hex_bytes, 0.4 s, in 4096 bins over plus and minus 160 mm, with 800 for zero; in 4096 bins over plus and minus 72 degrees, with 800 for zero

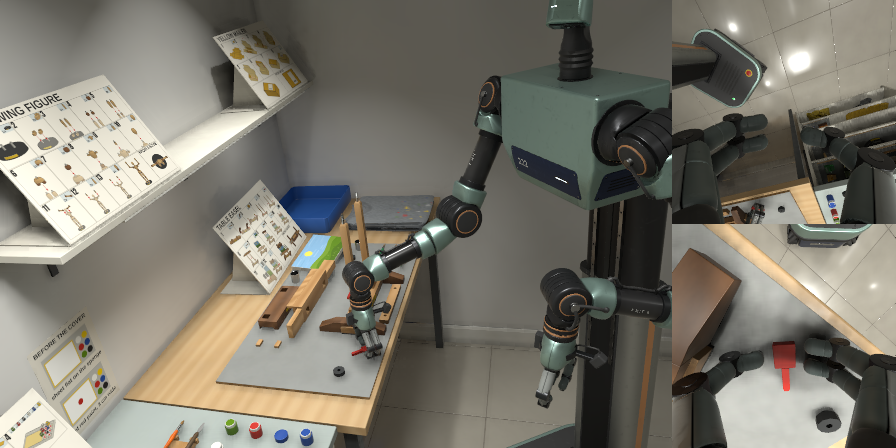R -59 983 1245, -2 100 -2, 37 -1 -93, 39, tips 0 -28 129, 12 27 130, -12 27 130. L 303 814 829, -8 100 2, -63 -3 -78, 32, tips 0 25 130, 12 -24 131, -12 -24 131. Base. Camera 992, -6 42 90, 99 15 0

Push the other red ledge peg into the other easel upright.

7F67F87FE800800800C3F8008428068007C68018007C37FD800800800800800800BF9800800800800800800800800800800800800
